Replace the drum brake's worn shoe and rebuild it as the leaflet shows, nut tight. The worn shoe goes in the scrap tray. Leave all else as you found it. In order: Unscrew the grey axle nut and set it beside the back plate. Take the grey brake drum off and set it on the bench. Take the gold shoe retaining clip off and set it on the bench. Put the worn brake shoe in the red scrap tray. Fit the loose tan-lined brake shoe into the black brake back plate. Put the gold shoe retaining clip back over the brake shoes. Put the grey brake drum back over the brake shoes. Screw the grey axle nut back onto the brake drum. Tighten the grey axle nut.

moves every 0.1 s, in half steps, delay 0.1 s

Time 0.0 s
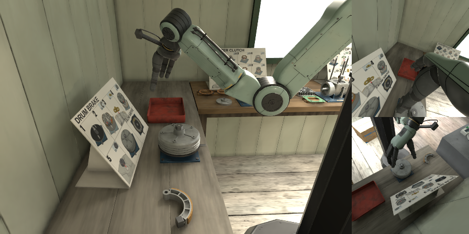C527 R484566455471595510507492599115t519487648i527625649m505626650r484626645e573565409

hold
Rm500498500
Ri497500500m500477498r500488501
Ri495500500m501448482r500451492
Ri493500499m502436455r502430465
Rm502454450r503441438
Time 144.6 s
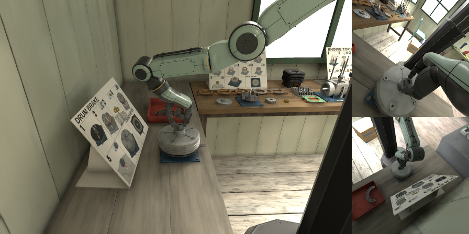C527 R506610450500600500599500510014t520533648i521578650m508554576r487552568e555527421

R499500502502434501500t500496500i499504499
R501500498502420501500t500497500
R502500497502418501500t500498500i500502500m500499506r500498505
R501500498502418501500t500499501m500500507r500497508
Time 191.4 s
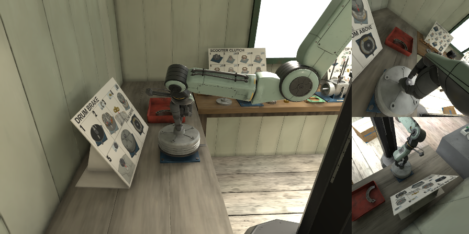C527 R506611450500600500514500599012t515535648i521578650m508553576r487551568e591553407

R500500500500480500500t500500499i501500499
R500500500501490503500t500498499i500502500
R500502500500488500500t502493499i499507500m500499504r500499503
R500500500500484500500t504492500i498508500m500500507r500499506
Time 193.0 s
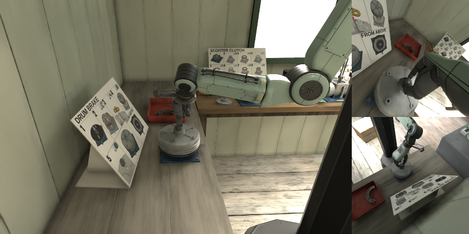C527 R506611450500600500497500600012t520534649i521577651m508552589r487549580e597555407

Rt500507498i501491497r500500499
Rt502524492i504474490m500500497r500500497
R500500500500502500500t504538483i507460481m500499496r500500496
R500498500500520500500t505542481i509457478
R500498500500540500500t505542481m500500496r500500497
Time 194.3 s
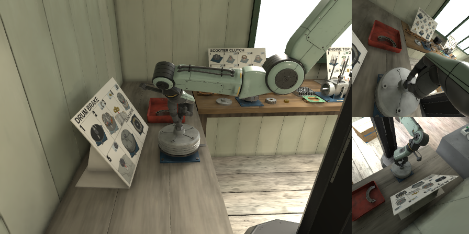C527 R506610451499600501549500587000t512544645i523568648m508553577r486550569e580548409

Rt511531486m500501499r500501499
R504510493t510522492i504476488m500500502r500500502
R504510493498500499500t508500500i499498498m500500507r500499506
Rt508486503i497514501m500499511r500497509
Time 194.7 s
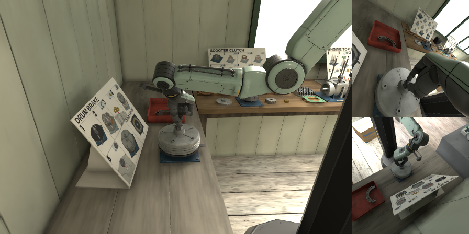C527 R505610451499600501549500587000t511544645i522568648m508553579r486550571e580548409

R507510492498502499500t509483504i498517502r500498508
R501510494t508481504i497518503m499500506r500499506
Rt506480503i499507501
Rt503488501i499500500
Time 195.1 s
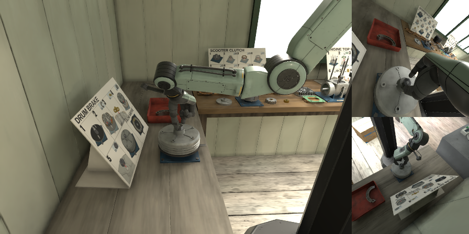C527 R506611450500600500550500587024t521526649i519587651m508553589r486548579e580548409

R499500502500494500500t499500500i500497500m500500501
R502498501500468500500t497505500i500498500
R503500499500442500500
R501502498500430500500
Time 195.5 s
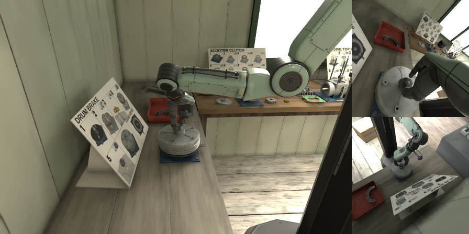C527 R506611450500600499529500596023t520527649i520585650m508552589r486548580e586551408

R500502500502434501500
R500500500502458501500
hold
hold
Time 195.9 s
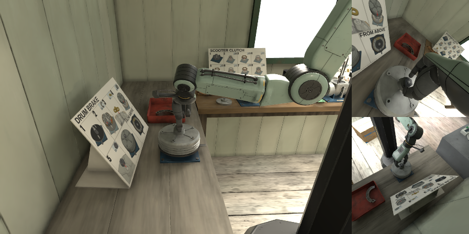C527 R506611450501600500497500600022t520528649i520584650m508552590r486548580e596555407

hold
hold
R502500501499502502500t500502500i501496500
R502500501499506502500t500505500i501493500
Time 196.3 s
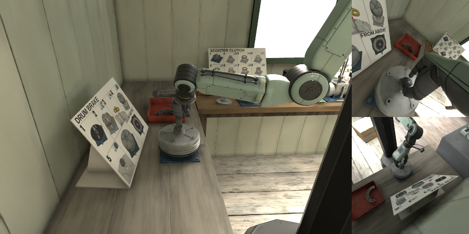C527 R506611450500600500498500600021t520528649i520584650m508552590r486548580e596555407

R500498500500510500500t500506500
R498498499500510500500t500506500i501493500
Rt500505500i501493500
Rt500501499i500498499
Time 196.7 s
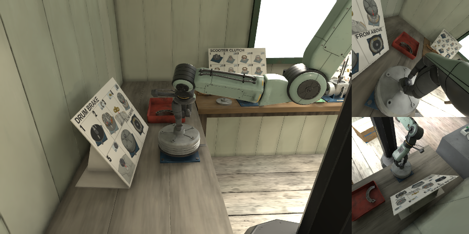C527 R506611450500600500504500600012t520534649i521577651m508552590r486548580e595554407

Rt501516495i502483494m500500498r500501498
R500500500500502500500t503532488i505468486m500499496r500500496
R500500500500518500500t505542481i508458479
R498498499500534500500m500500496r500500496
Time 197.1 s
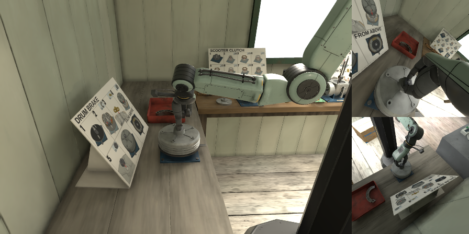C527 R507611450500600500510500599008t520536648i526575650m508552586r486548576e593554407

R496498500500540500500m500500496r500500497
R500498500501538498500t508540482m500500496r500500497
R503498499501530498500m500500496r500501497
R505498499498522499500t514540482m500500496r500501497
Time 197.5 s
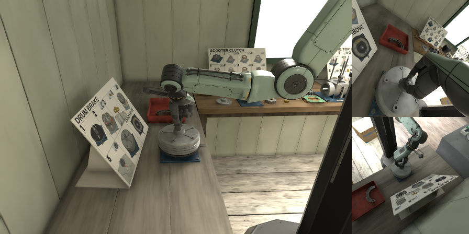C527 R506611450500600501534500594007t513537647i522574650m508552582r486548573e586551408

R505498499498512499500
Rt516540482i506461480m500500497r500501497
hold
Rt518541482m500501498r500501498
